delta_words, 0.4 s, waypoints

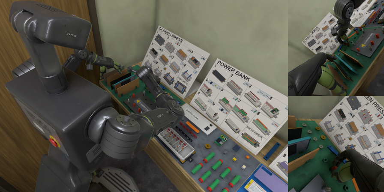R 49 829 875, 0 100 0, 52 0 85, 19, tips 15 30 124, 24 63 126, 6 64 125, -10 40 66, -21 39 59. L -187 742 894, 13 99 10, -94 15 -31, 96, tips 15 12 123, 23 -106 124, 6 -106 125, -10 -40 66, -21 -39 60. Base. Camera 862, 1 72 70, 100 -1 0

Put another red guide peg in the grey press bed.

R right 1 down 1 tipaway 0 close 14t500506500i500490500m500492500r500500499l500500500 L right 0t500500500i499500500m500500500r500500500l500500500 B500500500
